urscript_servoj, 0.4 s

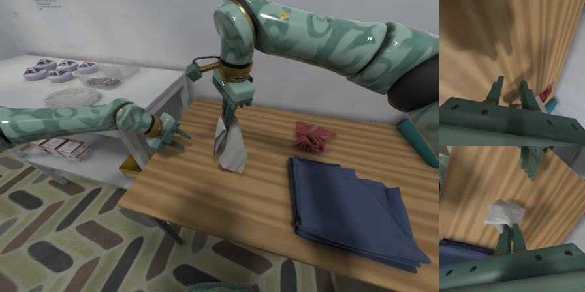R joints 116 16 -85 89 -122 112 -79, 544 -21 1008, 16 7 -98, 88 43 17, 7. L joints 107 47 -108 102 -98 42 80, 589 133 861, 33 -53 -78, 51 -60 62, 34. Torso joints 219. Base. Head 0 47. Camera 200 0 1252, 68 0 -73, 0 -100 0
servoj([2.0308, 0.2818, -1.4915, 1.5486, -2.1347, 1.9584, -1.3871]) # right
rq_move(239) # right
servoj([1.8690, 0.8273, -1.8833, 1.7850, -1.7078, 0.7298, 1.3940]) # left
rq_move(176) # left
set_torso([0.219])
set_base([0.000, 0.000, 0.0000])
set_head([0.0013, 0.8189])

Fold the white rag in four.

servoj([2.0388, 0.2947, -1.4848, 1.5651, -2.1471, 1.9721, -1.3117]) # right
rq_move(240) # right
set_base([0.000, 0.000, 0.0004])
